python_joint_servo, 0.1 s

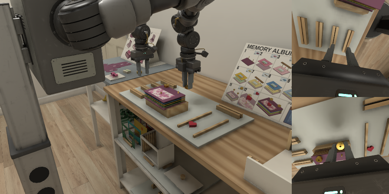R joints 104 4 -127 86 -55 15 -8, 555 -83 119, 1 0 -100, 2 -100 0, 23. L joints 99 24 -112 111 -70 1 86, 479 172 133, 0 0 -100, -100 -1 0, 36. Torso joints 787. Base. Camera -115 -812 512, 47 78 -41, 84 -54 -5
right.servo_j([1.808, 0.065, -2.217, 1.503, -0.955, 0.267, -0.140])
right.gripper.move(0.023)
left.servo_j([1.728, 0.420, -1.950, 1.929, -1.223, 0.024, 1.494])
left.gripper.move(0.036)
torso.move(0.787)
base.move(0.000, 0.000, 0.000)

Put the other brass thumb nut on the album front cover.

right.servo_j([1.850, 0.083, -2.206, 1.610, -0.947, 0.247, -0.497])
right.gripper.move(0.000)
left.servo_j([1.727, 0.420, -1.951, 1.929, -1.222, 0.023, 1.494])
